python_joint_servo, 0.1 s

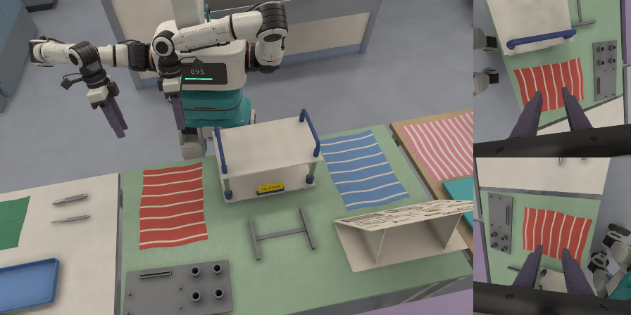R joints 133 67 -95 124 -65 91 -42, 372 -230 346, 28 18 -94, -93 -19 -31, 38. L joints 145 5 -99 104 -54 80 13, 332 -37 346, 30 4 -95, 93 19 31, 38. Torso joints 386. Base. Camera 1032 243 1142, -58 -9 -81, -8 100 -5
right.servo_j([2.328, 1.163, -1.666, 2.166, -1.132, 1.589, -0.730])
right.gripper.move(0.038)
left.servo_j([2.533, 0.084, -1.734, 1.814, -0.946, 1.389, 0.219])
left.gripper.move(0.038)
torso.move(0.386)
base.move(0.000, 0.000, 0.000)

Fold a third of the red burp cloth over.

right.servo_j([2.308, 1.175, -1.674, 2.184, -1.135, 1.589, -0.727])
left.servo_j([2.511, 0.079, -1.738, 1.829, -0.944, 1.369, 0.234])
